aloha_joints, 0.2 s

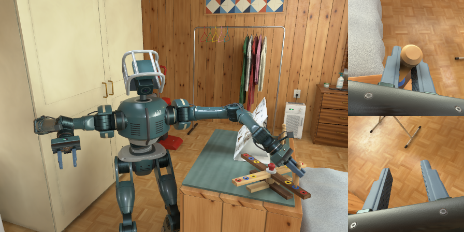R joints 103 104 -83 136 -105 58 33, 415 -379 1024, 81 7 -58, 8 -100 0, 41. L joints 106 49 -111 63 -125 56 66, 694 513 992, 65 50 -57, 61 -79 0, 16. Torso joints 293. Base. Camera 1465 -226 1544, -91 26 -31, 27 96 -1
[1.846, 0.852, -1.929, 1.092, -2.189, 0.974, 1.153, 0.14, 1.798, 1.815, -1.448, 2.373, -1.841, 1.011, 0.580, 0.38, 0.293, 0.000, 0.000, 0.000]

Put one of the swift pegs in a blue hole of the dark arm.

[1.843, 0.853, -1.929, 1.093, -2.191, 0.973, 1.156, 0.13, 1.797, 1.815, -1.448, 2.373, -1.841, 1.011, 0.580, 0.38, 0.293, 0.000, 0.000, 0.000]
